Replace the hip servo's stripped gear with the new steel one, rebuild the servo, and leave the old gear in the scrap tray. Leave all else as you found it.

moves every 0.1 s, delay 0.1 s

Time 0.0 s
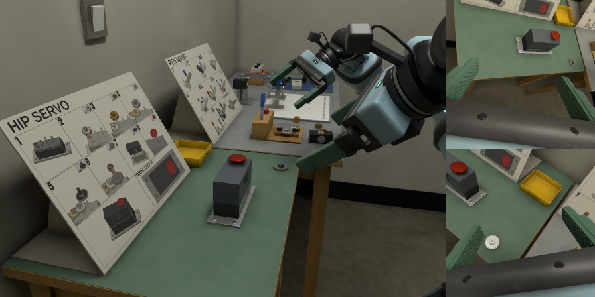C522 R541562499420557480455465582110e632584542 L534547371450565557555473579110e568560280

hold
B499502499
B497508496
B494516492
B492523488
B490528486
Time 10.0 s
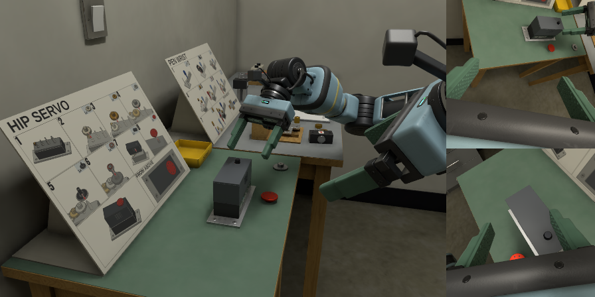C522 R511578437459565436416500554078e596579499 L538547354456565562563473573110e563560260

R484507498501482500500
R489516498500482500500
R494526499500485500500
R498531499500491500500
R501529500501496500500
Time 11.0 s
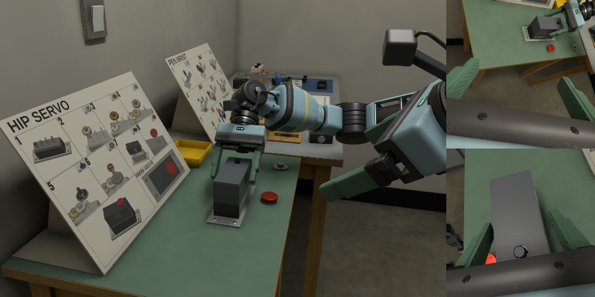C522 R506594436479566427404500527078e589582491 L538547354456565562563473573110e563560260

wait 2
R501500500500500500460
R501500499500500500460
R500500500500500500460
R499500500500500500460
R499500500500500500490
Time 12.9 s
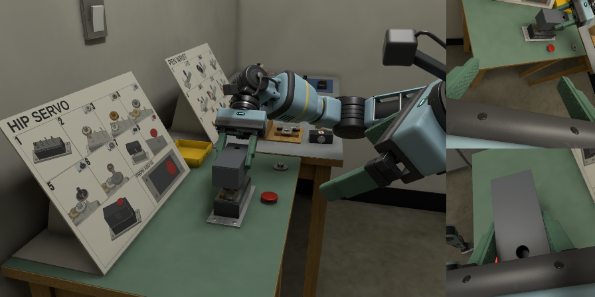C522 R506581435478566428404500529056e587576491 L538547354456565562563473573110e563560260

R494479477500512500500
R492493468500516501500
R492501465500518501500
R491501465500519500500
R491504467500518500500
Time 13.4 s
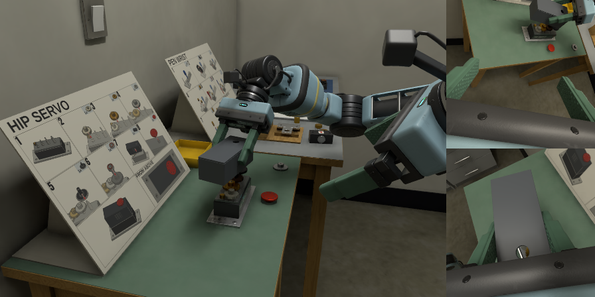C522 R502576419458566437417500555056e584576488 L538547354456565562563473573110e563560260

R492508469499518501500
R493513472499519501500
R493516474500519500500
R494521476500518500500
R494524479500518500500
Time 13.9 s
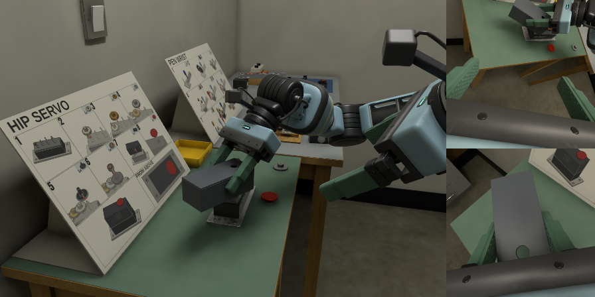C522 R497584404440565455440500580056e580581479 L538547354456565562563473573110e563560260

R495527480500519500500
R495528481500519500500
R495528482500518500500
R496525485501516500500
R498520489501512500500
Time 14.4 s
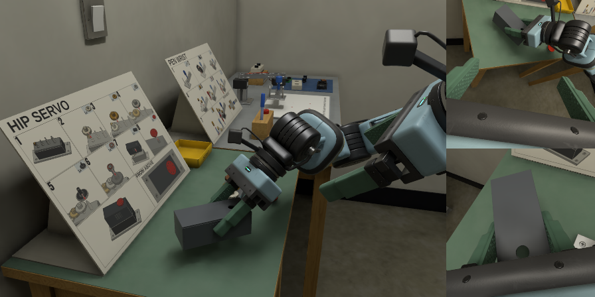C522 R495598395428566477469500595056e578590465 L538547354456565562563473573110e563560260

R499514494500507501500
R499512497
R500512499
R500508500
hold
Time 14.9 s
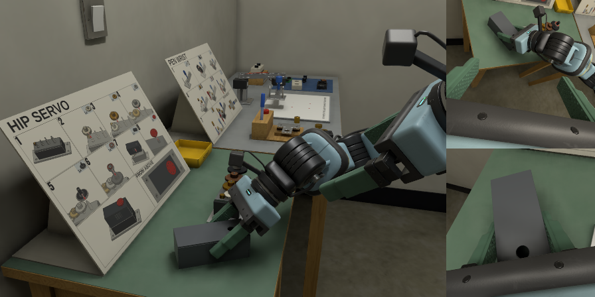C522 R494605393427565481475500597056e579593461 L538547354456565562563473573110e563560260

hold
R500501500501500500522
hold
R500500500500500500500
hold
R500496500
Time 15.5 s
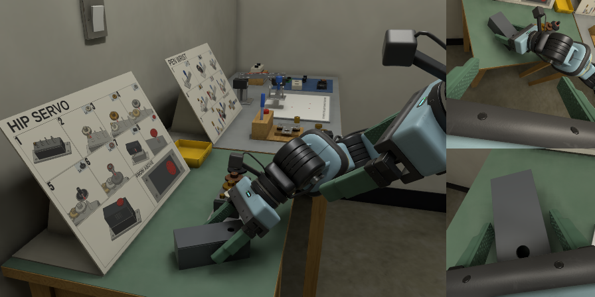C522 R494605393427566482476500597078e579593461 L538547354456565562563473573110e563560260

R500489500
R501479506500501500500
R503471517500502500500
R506469531500504500500
R510473543500505499500
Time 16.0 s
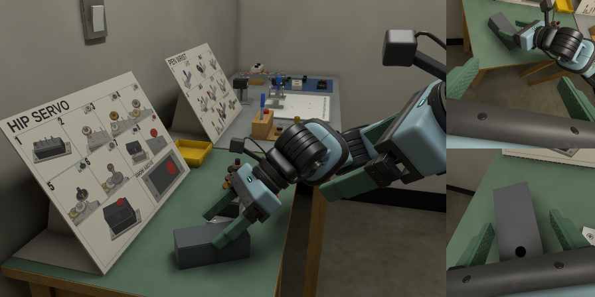C522 R495595398426566483478500597078e578589466 L538547354456565562563473573110e563560260

R512477550500506499492
R512480553500507499500
R512483554500507499491
R512486555500507499500
R512488553500507499495
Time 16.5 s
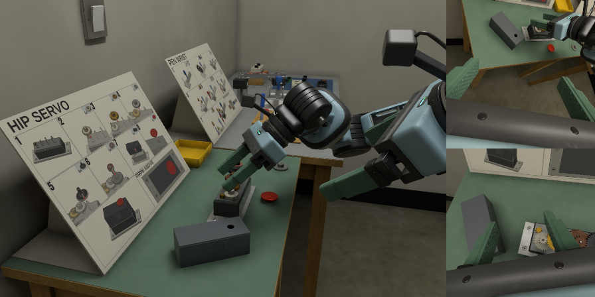C522 R502584425426566492489501599061e586585484 L538547354456565562563473573110e563560260

R512489550501506499500
R510492541501505500500
R506498526500503500500
R502502512
R500502504
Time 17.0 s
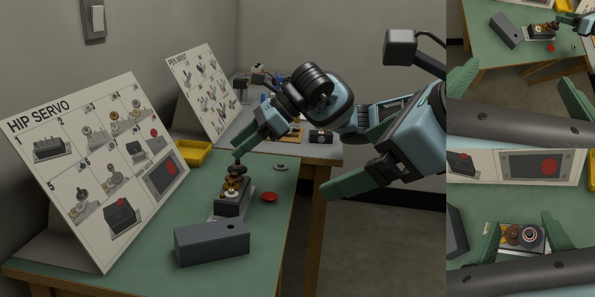C522 R507580446426567498497500600056e594583494 L538547354456565562563473573110e563560260

R500501501
hold
hold
R500507500
R501513500500501500472
R501516500
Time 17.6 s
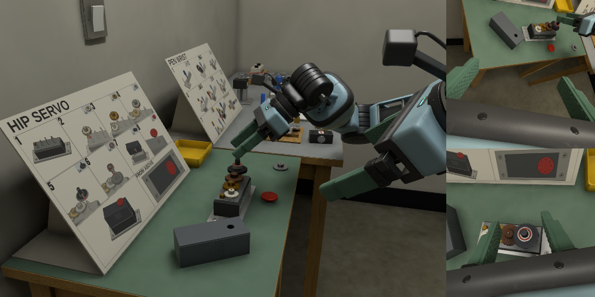C522 R507582446426567498498500600055e595585495 L538547354456565562563473573110e563560260

R501513500500500500500
R500508500
hold
hold
R500500500500500500472
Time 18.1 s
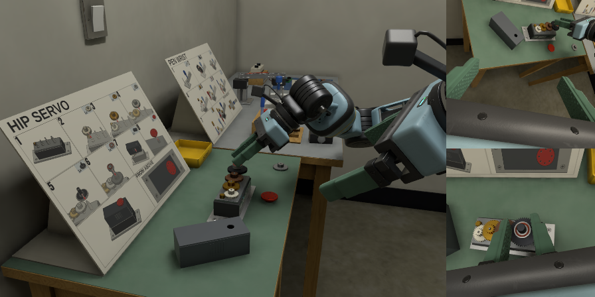C522 R507587446426567499498500600028e597586495 L538547354456565562563473573110e563560260

hold
hold
hold
hold
hold
R500496500
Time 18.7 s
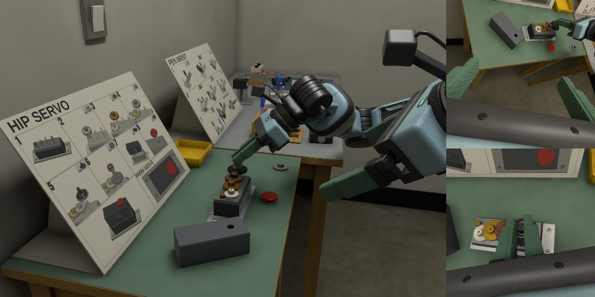C522 R507587446426567499498500600010e597586495 L538547354456565562563473573110e563560260

R500491501
R502486506500501500500
R505485515500502500500
R510492529500504500500
R513504539500505500500
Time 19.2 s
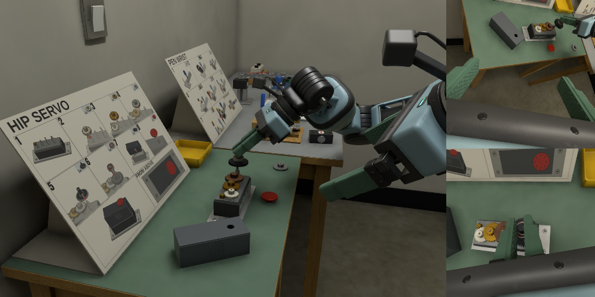C522 R509581451426567500500500600011e599584498 L538547354456565562563473573110e563560260

R513520539500506500500
R511532532500507500500
R509537524500507500500
R507534518500506500500e523506508
R505527513e516504505
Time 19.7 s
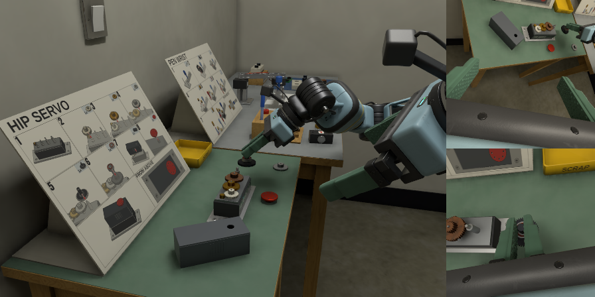C522 R515595468426567509512500599010e614587506 L538547354456565562563473573110e563560260

R503520508500502500500e511505502
R501515503e507505500
R500511501
R501507500
hold
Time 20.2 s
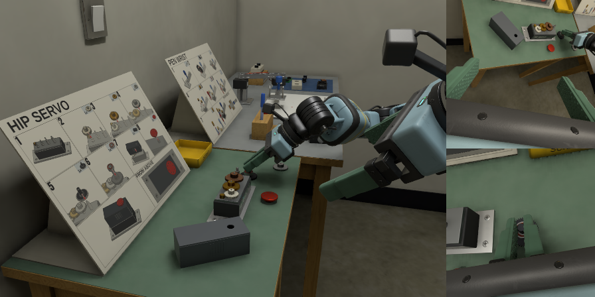C522 R515604471426567511515500599010e618589506 L538547354456565562563473573110e563560260

hold
hold
R500502500500500499518
hold
R500500500500500500500
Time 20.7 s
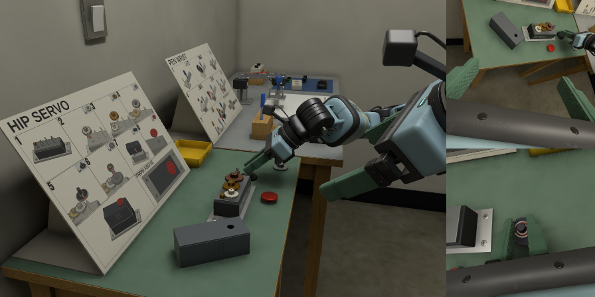C522 R516604471427567511515500599029e618589506 L538547354456565562563473573110e563560260

hold
R500496500
R499490500
R497481494500499500500
R495472483500497500500
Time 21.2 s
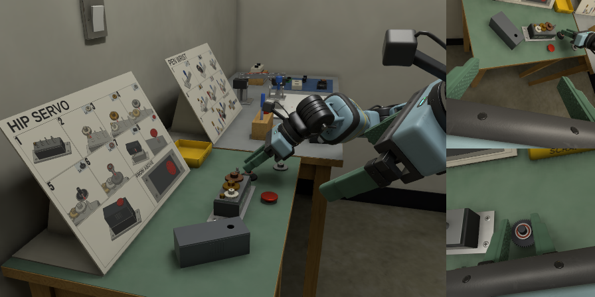C522 R515600470427567510514500599028e616588506 L538547354456565562563473573110e563560260

R491465472500494500500
R488464463500493500500
R486471457500492500503
R484482452500491500500
R485496455500492500494
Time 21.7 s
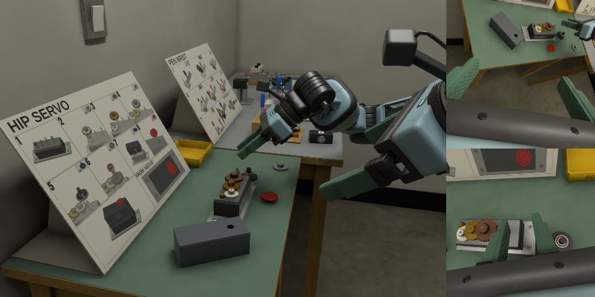C522 R509585450426567500501500600031e598586496 L538547354456565562563473573110e563560260

R488509463500494500500
R493516476500496500500
R497517489
R499512498
R500506500
